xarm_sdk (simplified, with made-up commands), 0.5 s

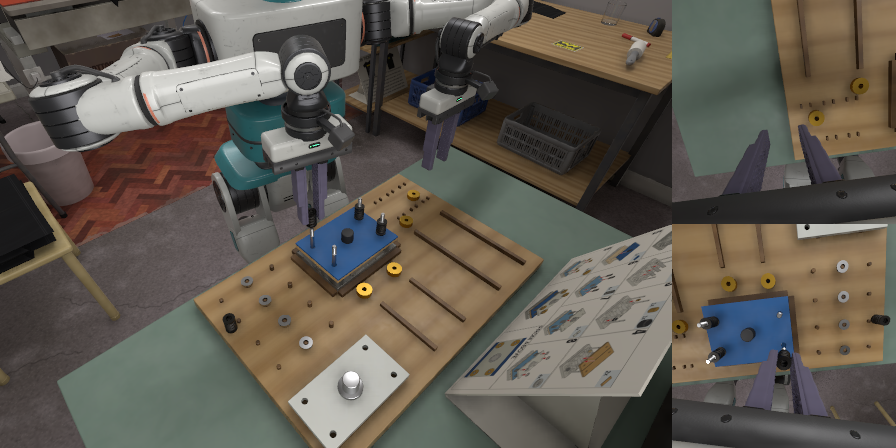R 423 -135 146, 0 0 -100, -5 -100 0, 19. L 359 212 103, 0 0 -100, 20 -98 0, 42. Base. Camera 890 -369 619, -62 38 -69, 51 86 1
right.set_servo_cartesian([422.6, -134.7, 146.2, -179.8, -0.2, -3.0])
right.set_gripper_position(126)
left.set_servo_cartesian([359.0, 211.7, 103.3, 180.0, -0.1, 11.8])
left.set_gripper_position(279)
base.move(0.0, 0.0, 0.0)

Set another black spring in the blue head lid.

right.set_servo_cartesian([422.5, -134.7, 133.0, -179.8, -0.2, -3.1])
right.set_gripper_position(99)
